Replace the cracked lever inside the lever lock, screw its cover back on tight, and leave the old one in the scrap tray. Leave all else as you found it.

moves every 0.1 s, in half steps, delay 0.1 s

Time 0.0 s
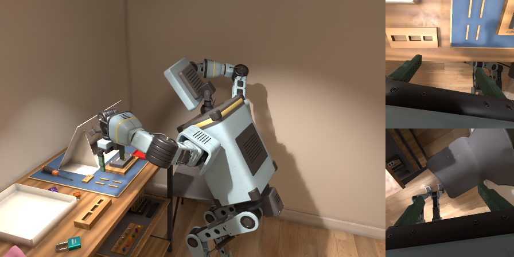C523 R504665744500600501548500588110e581618742 L420675547500600500548500588110e478630497

hold
R500496500 L500496500
R500486500e502486496 L500488500e497498496
R501474498e503470495 L500476500e496490495
R501464498e504460493 L500464500e496478495
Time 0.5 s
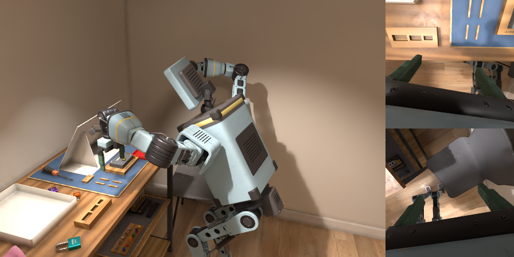C523 R504663744500600501548500588110e581617742 L420672547500600500548500588110e478630497

R500456500e502456492 L501456498500500500500e497470496
R500448500502500501500e503452490 L500448500e499466497
R500452500e502454492 L500452500e498464499
R502458501e503456495 L500458500502500501500e499464497
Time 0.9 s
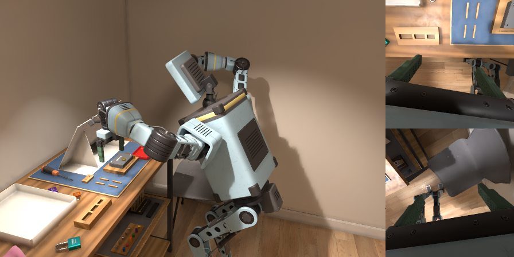C523 R505652744499600501548499588110e581607740 L420662547500600500548500588110e477624496

R500460500e503454495 L500460500e502464496
R500458500499500502500e504454493 L500458500499500502500e501460498
R500456500e504454493 L500456500e500460500
R501458498e503454495 L503458499e501460498
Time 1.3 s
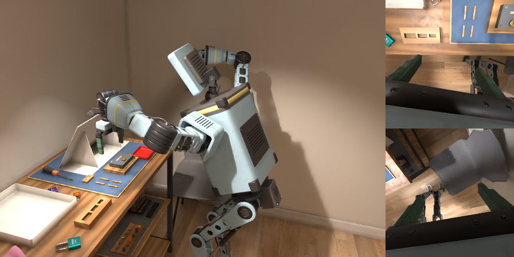C523 R505643744499600501548500588110e582597738 L420652547499600500548500588110e477615496

R501460498e501452494 L501460498e502458496
R502458501502500501500e502450492 L500458500502500501500e504456497
R502456501e503450490 L500458500e504454497
R500456500e502450492 L501456498e503452499
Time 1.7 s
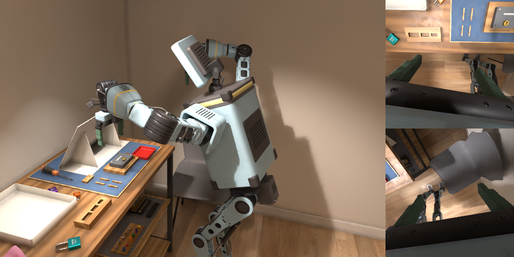C523 R505633743498600502548499588110e582586736 L421643547498600501548500588110e478606495

R500456500e501448489 L501456498e504448500
R500460500e501450489 L500460500e504448500
R500462500e501452489 L500462500e504448500
R500464500e499452488 L500462500e506446501
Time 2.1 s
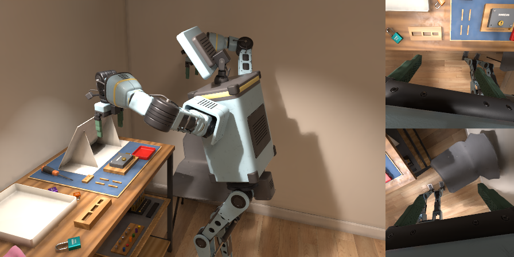C523 R505623743498600502548499588110e583575734 L421633547498600501548500588110e479595495

R499470502e496454487 L500468500e507444504
R497484501498500499500e492462489 L497482501498500499500e504448506
R496498503497500496500 L497496501497500496500
R494506504 L496504503
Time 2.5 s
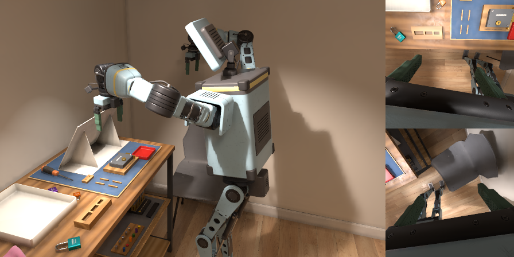C523 R505617743499600501548500588110e582565732 L421627547499600500548500587110e480582496

L497506501
R501492498
hold
hold
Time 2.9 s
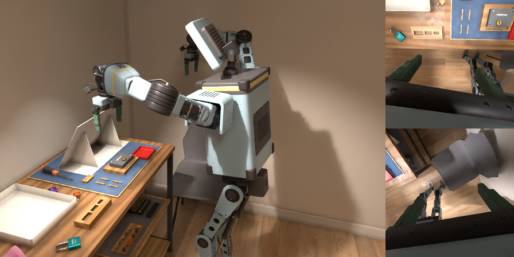C523 R504619744500600500548500588110e580565732 L420628547500600500548500587110e479581497

B500499499
B501497495
B501496492
B501497493
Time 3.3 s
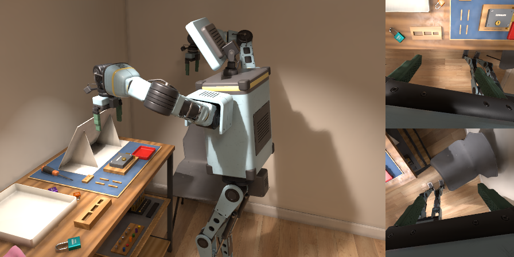C523 R505619745500600501549500587110e581565732 L419629549500600500549500587110e479581498

hold
B500499499
hold
B501499498
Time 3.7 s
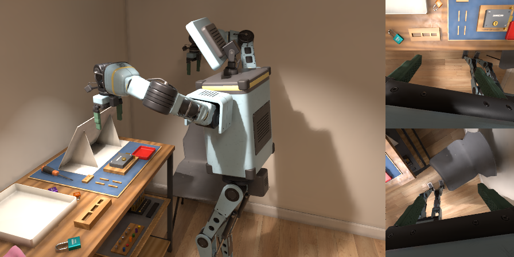C523 R507619746500600500550500587110e583565733 L419628551500600500550500587110e477581500

B501498497
B501498496
B500498496
B500497495
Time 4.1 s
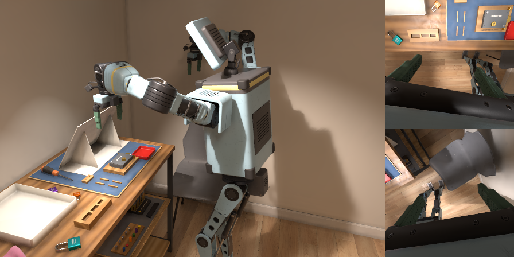C523 R509619748500600500551500586110e584565733 L419628554500600500551500586110e476581502

B501497494
B501497494
B501496494
B502496493
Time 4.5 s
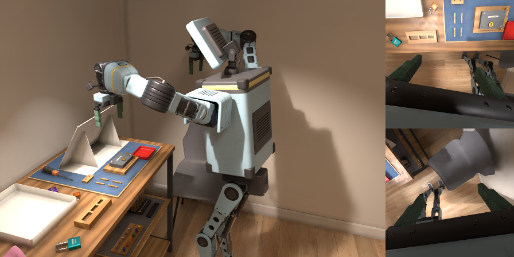C523 R511619750500600500552500585110e587565734 L418628557500600500552500585110e475581504

B502496492
B501495492
B501495492
B501495492
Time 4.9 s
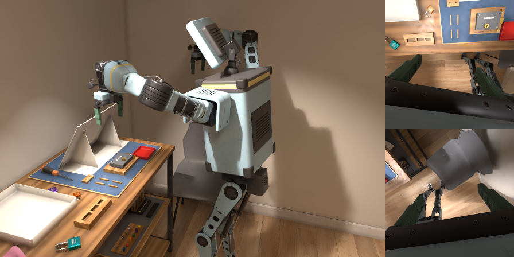C523 R515619753500600500554500584110e590565735 L417628563500600500554500584110e473581508

B501496491
B501496491
B500501503
hold
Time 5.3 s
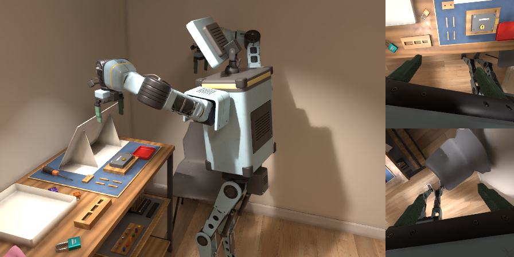C523 R519619756500600500556500583110e594565736 L417628568500600500556500583110e471581512

hold
hold
hold
hold
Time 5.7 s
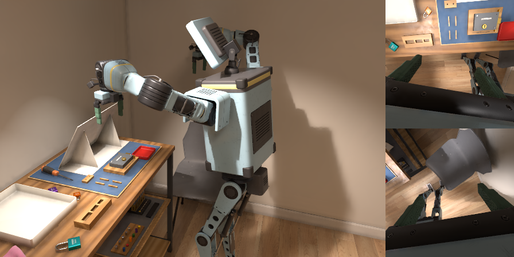C523 R517619754500600501555500583110e592565736 L417628565500600500555500583110e472581510

hold
hold
hold
hold
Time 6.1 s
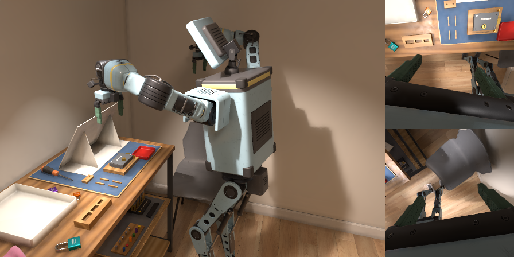C523 R517619754500600501555500583110e592565736 L417628565500600500555500583110e472581510

hold
hold
hold
hold
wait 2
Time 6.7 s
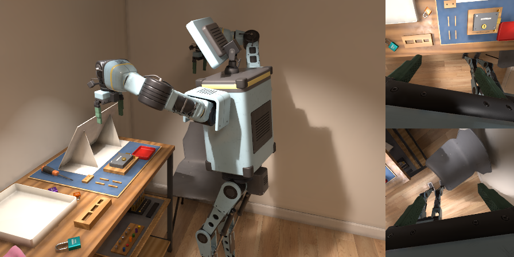C523 R517619754500600501555500583110e592565736 L417628565500600500555500583110e472581510

B499502503
B499504507
B499505509
B499504507
B500499498
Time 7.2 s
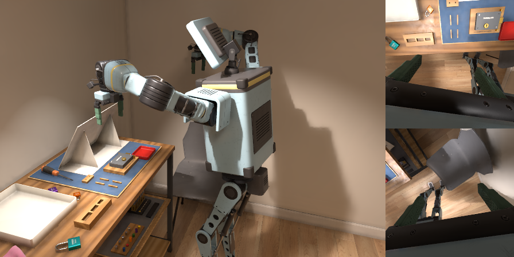C523 R514619752500600500554500584110e590565735 L418628562500600500554500584110e473581508

L501500503
L499504506499502502500
L493510501500506504500
L487518495502508505500e500506496
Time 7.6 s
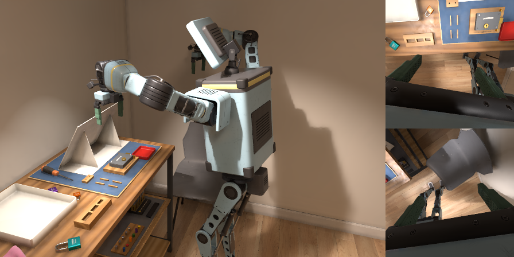C523 R515619753500600500554500584110e590565735 L417628563499600500555501584110e473582508

L484522496503510508500e502504496
L482524500501514512500e501508494
L480526503500520513500e499512493
L479524502499524515500e502510492
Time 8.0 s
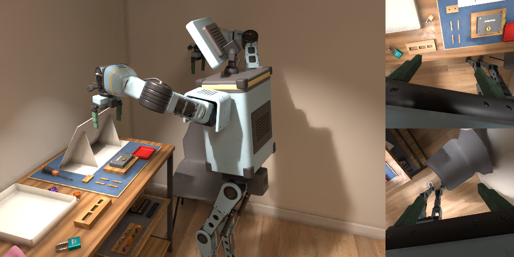C523 R515619752500600500554500584110e590565735 L414633562493600501561504579110e473583507

L477526497497528514500e501510494
L477522497494532515500e501510494
L479520501493536519500e504510493
L480516503490540520500e504510493
